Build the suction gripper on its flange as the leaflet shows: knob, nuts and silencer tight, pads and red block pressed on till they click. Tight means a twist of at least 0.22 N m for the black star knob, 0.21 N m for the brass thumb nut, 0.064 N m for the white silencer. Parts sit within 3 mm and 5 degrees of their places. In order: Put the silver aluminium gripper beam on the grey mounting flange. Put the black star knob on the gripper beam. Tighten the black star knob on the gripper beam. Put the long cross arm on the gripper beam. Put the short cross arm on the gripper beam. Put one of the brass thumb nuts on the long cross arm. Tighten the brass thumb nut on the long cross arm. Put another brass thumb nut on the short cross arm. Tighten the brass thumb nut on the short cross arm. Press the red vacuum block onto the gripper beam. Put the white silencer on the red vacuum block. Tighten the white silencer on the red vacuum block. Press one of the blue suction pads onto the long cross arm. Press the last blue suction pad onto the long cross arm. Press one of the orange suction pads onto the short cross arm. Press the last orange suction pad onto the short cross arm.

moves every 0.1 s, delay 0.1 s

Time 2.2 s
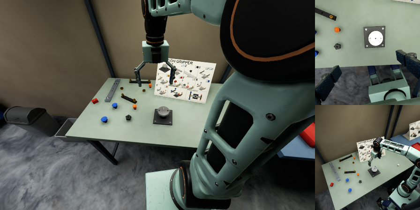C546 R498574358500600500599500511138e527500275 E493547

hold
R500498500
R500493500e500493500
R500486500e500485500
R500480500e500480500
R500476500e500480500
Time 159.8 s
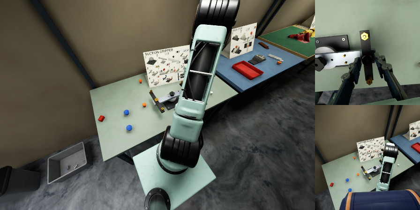C555 R558647401501600499574499567038e535524335 E473555

R500500499500449501500
R500500499500452500500
R499500500500462500500
R500500500500475500462
R501500500500487500500
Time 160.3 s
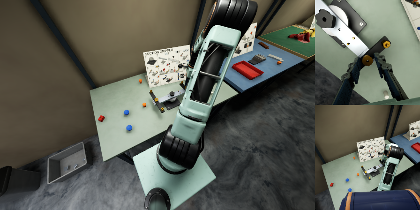C555 R558647401501600500499500600038e543524333 E473555

hold
hold
R500500500
hold
R500500500500502500500
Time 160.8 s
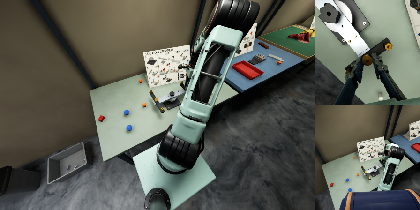C555 R558647401501600500492500600025e544525332 E473555

R500500500500509500500
R500500500500519500500
R500500500500533500500
R500500500500545500500
R500500500500551500500
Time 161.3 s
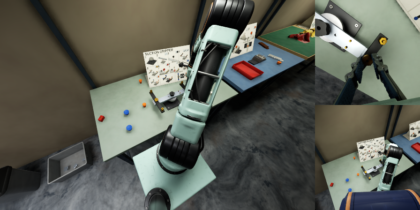C555 R558647401501600500530500595025e542524333 E473555

R500500500500552500500
R500500500500552499500
R500500500500552499500
R500500500500552500500
R500500500500552499500
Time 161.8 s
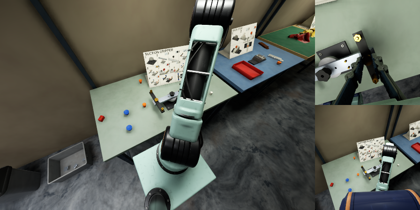C555 R558647401500600500596500527025e534524336 E473555

R500500500500552499500
R500500500500553499500
R500500500500552499500
R500500500500552499500
R500500500500552499500
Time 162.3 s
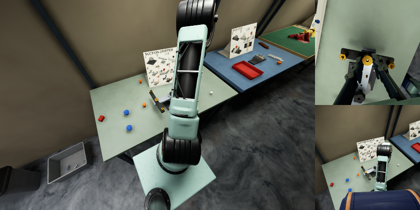C555 R558647401500600500575500433025e525526339 E473555

R500500500500552499500
R500500500500552499500
R500500500500552499500
R500500500499552499500
R500500500499552499500
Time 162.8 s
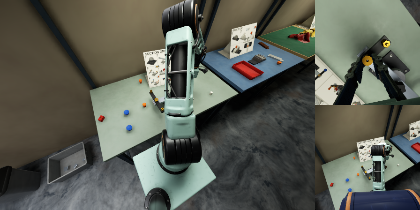C555 R558647401500600501484501401025e517528341 E473555

R500500500500552499500
R500500500500553500500
R500500500500551500500
R500500500499552499500
R500500500499552500500e481514507
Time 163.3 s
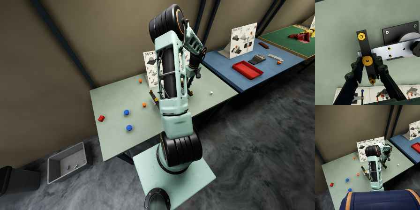C555 R558647401500600501409500459025e508532344 E473555

R500500500500552500500
R500500500500552499500
R500500500500549499500
R500500500500538500500
R500500500500525500500
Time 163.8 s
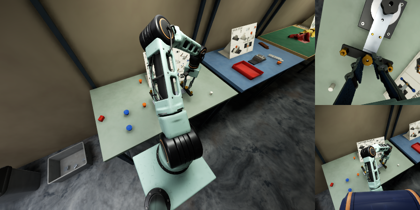C555 R557647401500600501414500551025e499539348 E473555

R500500500500512499500
hold
hold
R500500500500500500513
hold
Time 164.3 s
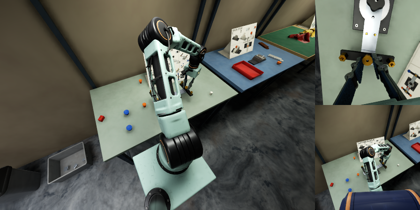C555 R557647401500600501423500564025e498541348 E473555

hold
R500500500
R500500500500499500500
R500500500500491500500
R500500500500481500500
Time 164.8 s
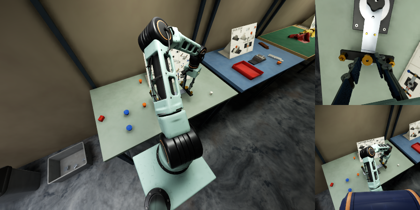C555 R557647401500600501422500562038e498541348 E473555

R500500500500467500500
R501500500500455500500
R500500500500450500500
R500499500500449500500
R500499500500449500500
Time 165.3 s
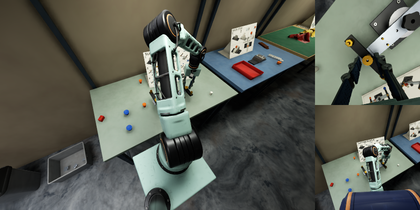C555 R557647401500600501400500492038e503536346 E473555

R501500500500447500500
R500500500500447500500
R499500500500448500500
R500500500500448500500
R500500500500448500500
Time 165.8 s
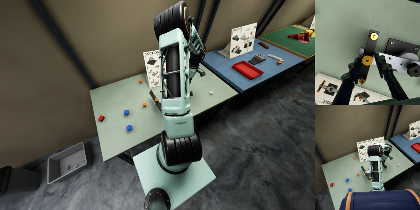C555 R558647401500600500453501412038e511530343 E473555

R500500500500448500500
R500500500499448500500e513496496
R500500500499448500500
R500500500500448501500
R500499500500448501500
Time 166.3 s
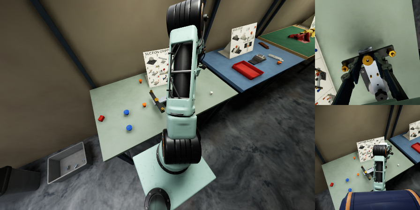C555 R558647401501600500549500413038e520527340 E473555

R500500500500448500500
R500501500500448500500
R500500500500448500500
R500499500500448500500
R500500500499448500500
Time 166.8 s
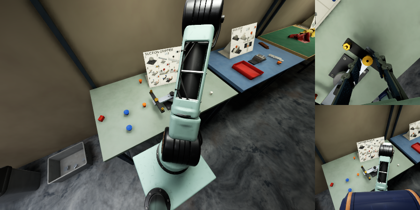C555 R558647401501600500600499493038e528525337 E473555

R500501500499448501500
R500500500500449501500
R500500500500449500500
R500500499500448500500
R500500500500449500500
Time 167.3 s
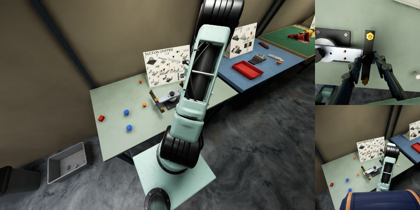C555 R558647401501600500559500580038e537524335 E473555

R500500500500451500500
R499500500500461500500
R500500500500474501462
R501500500500488500500
R500500500500497500500
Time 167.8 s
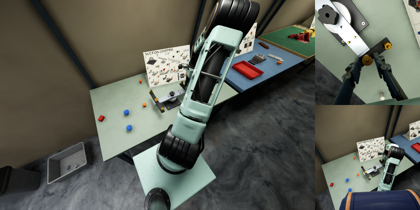C555 R558647401501600500493500600030e544525332 E473555

hold
hold
hold
R499500500500502500500
R499500500500509500500
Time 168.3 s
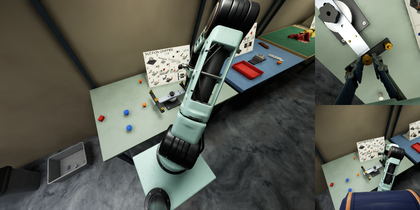C555 R558647401501600500492500600025e544525332 E473555

R499500500500519500500
R499500500500533500500
R499500500500545500500
R499500500500550500500
R499500500500551500500
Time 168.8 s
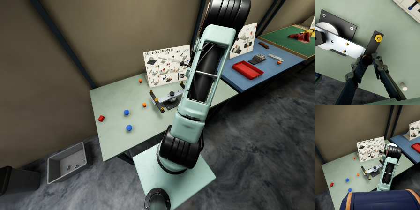C555 R558647401501600500540500592025e540524334 E473555

R500500500500552500500
R500500500500553500500
R500500500500552500500
R500500501500552499500
R500500501500552499500
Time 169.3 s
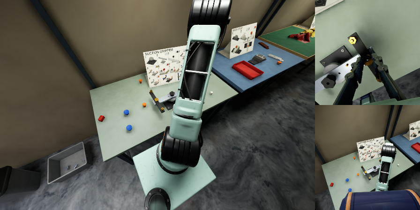C555 R558647401500600500600500507025e532524336 E473555

R500500501500552499500
R500500500500553499500
R500500500500552499500
R500500500500552499500
R500500500500552499500
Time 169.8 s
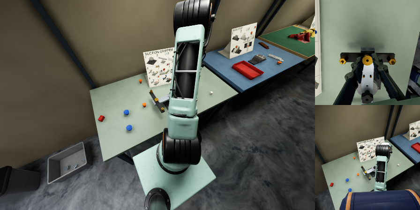C555 R558647401500600500560500420025e523526339 E473555

R500500500500552499500
R500500500500552499500
R500500500500552499500e480509507
R500500500500552499500
R500500500500552500500
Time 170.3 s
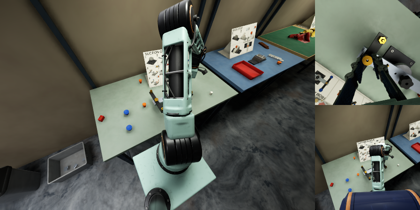C555 R558647401500600501465501406025e514529342 E473555

R500500500500552500500
R500500500499551499500
R500500500499551500500
R500500500500552500500
R500500500500553500500
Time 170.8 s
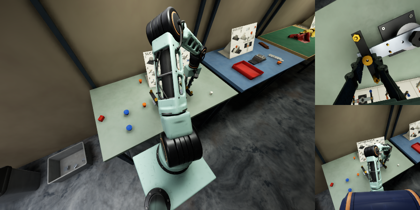C555 R558647401500600501402500478025e506534345 E473555

R500500500500552500500
R500500500500549500500
R500500500500538500500
R500500500500525500500
R500500500500513500500
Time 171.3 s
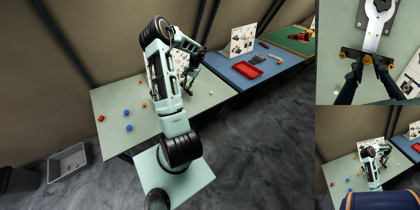C555 R557647401500600501419500559025e499540348 E473555

hold
hold
R500500500500500500513
hold
hold
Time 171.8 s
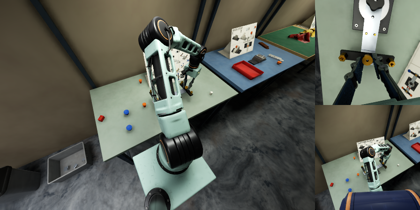C555 R558647401500600501424500565031e498540348 E473555

hold
R500500500500498500500
R500500500500491500500
R500500500500481500500
R500500500500467500500
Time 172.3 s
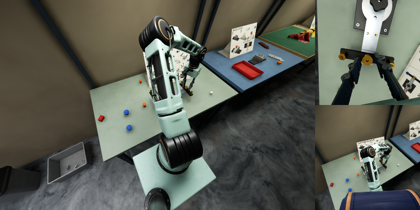C555 R557647402500600501418500557038e499540348 E473555

R500500500500455500500e508492497
R500499500500449500500
R500500500500449500500
R501500500500449500500
R500500500500448500500
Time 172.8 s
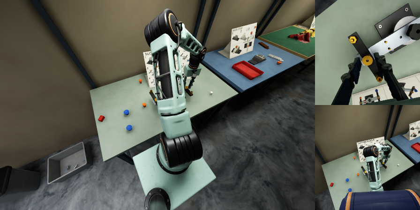C555 R558647401500600500404500472038e504535346 E473555

R500500500500448500500
R500500499500448500500
R500499500500447500500
R500500500500448500500
R500500500500449500500
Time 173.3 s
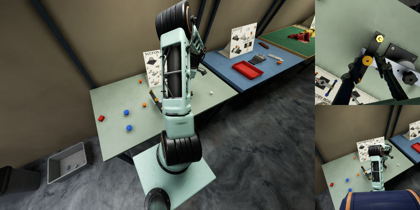C555 R558647401501600500472501404038e513530343 E473555

R500500500500448500500
R500500500499448501500
R500500500499448501500
R500500500500447500500
R500499500500448500500
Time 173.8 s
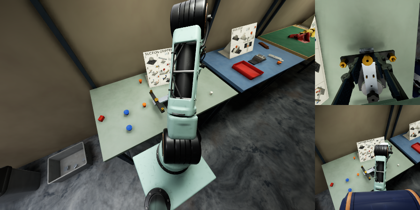C555 R558647401500600500565500424038e522527340 E473555

R500500500500448500500
R500500500500449501500
R500500500500449501500
R500500500500448500500
R500500500500448500500
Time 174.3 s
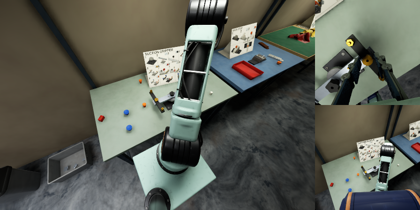C555 R558647401500600500599500514038e531525337 E473555

R500500500500448500500
R500500500500449500500
R500501500499449500500
R500500500499449500500
R500500500500451501500
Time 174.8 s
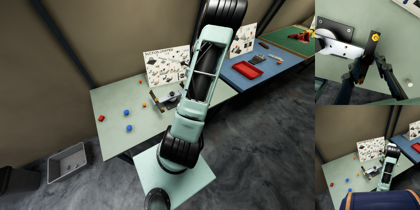C555 R558648401501600499543500591038e539524334 E473555

R500500500500462501500
R500500499500475500462
R500500500500487500500
hold
hold
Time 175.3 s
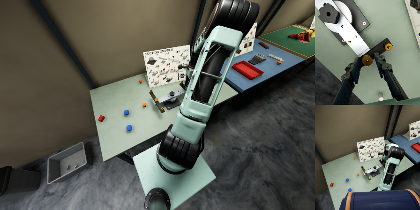C555 R558648401501600499492501600038e545525333 E473555

hold
hold
hold
hold
R500500500500502500500
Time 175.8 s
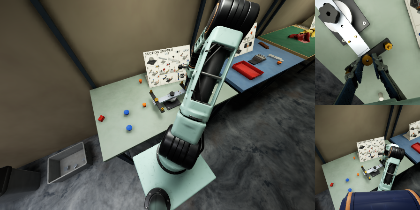C555 R558648401501600499492501600025e545525333 E473555

R500500500500509500500
R500500500500519500500
R500500500500533500500
R500500500500546499500
R500500500500552499500
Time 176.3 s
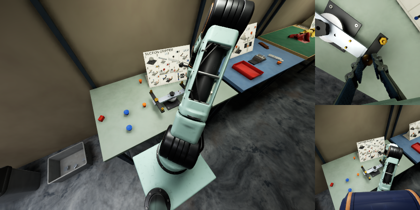C555 R558648401500600499530500595025e542525333 E473555

R500500500500553499500
R500500500500553499500
R500500500500552499500
R500500500500552499500
R500500500500553499500
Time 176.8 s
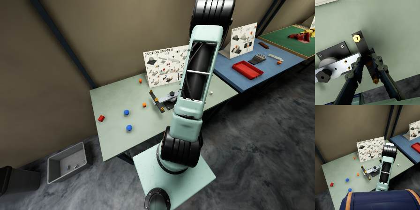C555 R558648401500600500597500525025e534524336 E473555

R500500500500554499500
R500500500500553499500e479503507
R500500500500553499500
R500500500500553499500
R500500500500553499500
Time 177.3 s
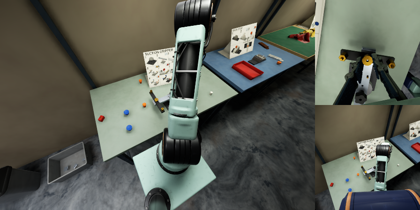C555 R558648401500600500572500430025e524526339 E473555

R500500500499553499500
R500500500499553499500
R500500500500553499500
R500500500500553499500
R500500500499553499500
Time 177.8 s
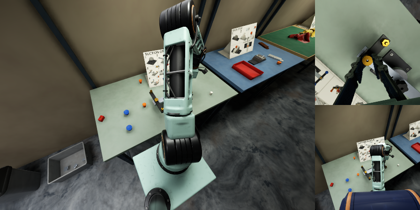C555 R558648401500600501478501402025e515529342 E473555

R500500500499552500500
R500500500500553500500
R500500500500552499500
R500500500500550500500
R500499500500540500500
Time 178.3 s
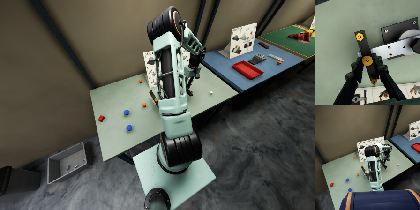C555 R558648401500600501406500465025e506534345 E473555

R500499500500527500500
R500499500500515500500
hold
hold
hold
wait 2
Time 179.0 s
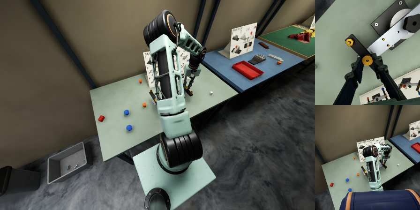C555 R558648401500600501400500497025e503536346 E473555

R500499499
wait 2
R500499499500505499500
R500500499500509499500
R500500500499511500500
R500500500499510500500
R500500500500507500500
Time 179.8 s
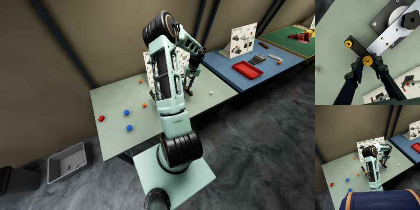C555 R558648401500600500400500506026e502537347 E473555

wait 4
R500501500
hold
hold
R500501500500501500516
hold
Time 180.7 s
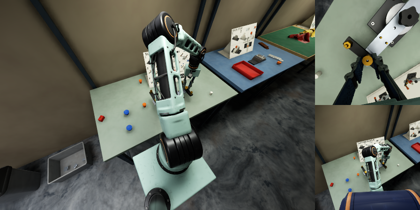C555 R558648401500600500401500511026e502537347 E473555

hold
hold
hold
hold
R500498500
R500494500
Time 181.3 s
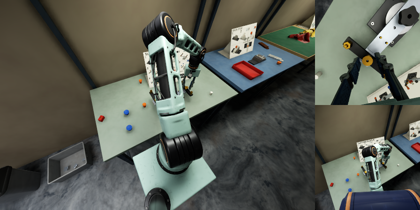C555 R558648401500600500401500512042e502537347 E473555

R497487499500498500500
R492479497500495500500
R483475494500490500500
R474478491500484500500
R465485488500479500500
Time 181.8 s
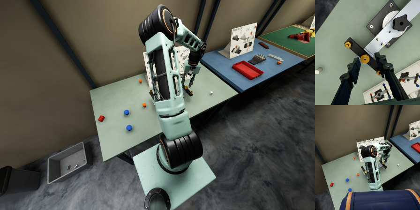C555 R554640400500600501400500504042e499531342 E473555

R457493485499476500500
R451498484499474500500
R449500483500474500500
R450500482500475500500e484486473
R450500482499474501500e485488475
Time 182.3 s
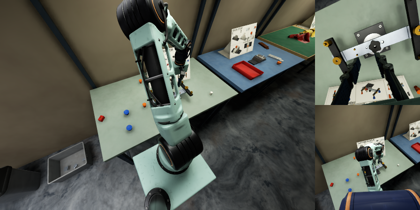C555 R530636392500600501409501459042e491520327 E473555

R449500482499474501504e489488476
R450500483499475500500
R450500483499475500500
R449500483500474500500
R449500482500474501500
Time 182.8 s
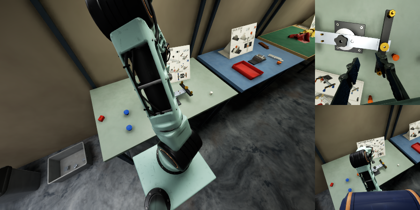C555 R502636382500600501439501421046e484513313 E473555

R449500482499474501500
R450500483499475500500
R449500483500475500500
R450500482500475501500
R450500482499474501500
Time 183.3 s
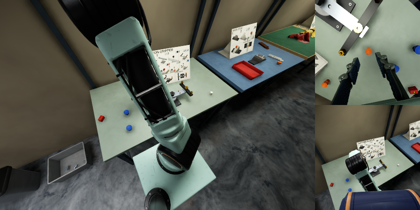C555 R474636372501600501484501401046e480511303 E473555

R450500483499475500500
R449500483500475500500
R449500482500474501500
R450500482500474501500
R450501483500475501500
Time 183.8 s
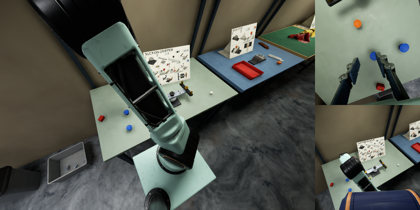C555 R448636363501600501529500404046e474512298 E473555

R450503483499475500500
R450508483499475500500
R450517482500475501500
R450526483500474501500
R451533483500474501500
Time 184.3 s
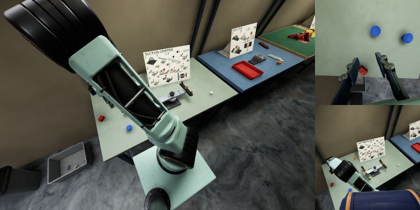C555 R418639352501600500574500433046e464519298 E473555

R456536485500476501500
R465533488500479501500
R475525492500484501500
R484517495500490502500
R491509497500495502500
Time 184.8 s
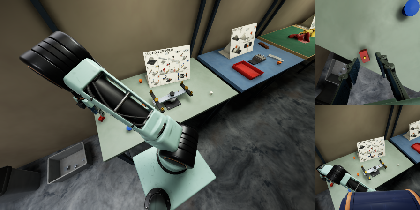C555 R396657345501600500595499469046e450534301 E473555

R497503500500498501500
hold
hold
hold
R501502500
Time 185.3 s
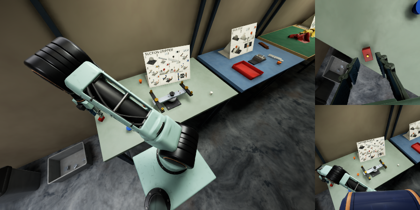C555 R394659344500600500597500474046e449536302 E473555

R501506500
R500512500
R500517500
R500519500
R500519499
